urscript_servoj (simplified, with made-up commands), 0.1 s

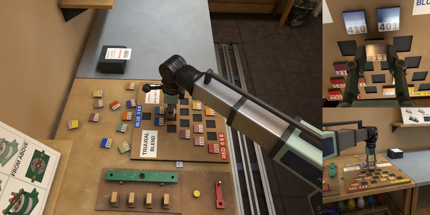R joints 41 90 116 116 0 -89 -38, 576 -452 57, 0 0 -100, -5 -100 0, 35. Torso joints 648. Base. Camera 594 131 842, 2 -60 -80, -100 -3 0
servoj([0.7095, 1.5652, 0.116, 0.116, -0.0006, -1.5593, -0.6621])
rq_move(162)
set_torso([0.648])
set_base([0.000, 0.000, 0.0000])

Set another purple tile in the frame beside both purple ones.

servoj([0.7130, 1.5632, 0.114, 0.114, 0.0021, -1.5680, -0.7083])
rq_move(186)
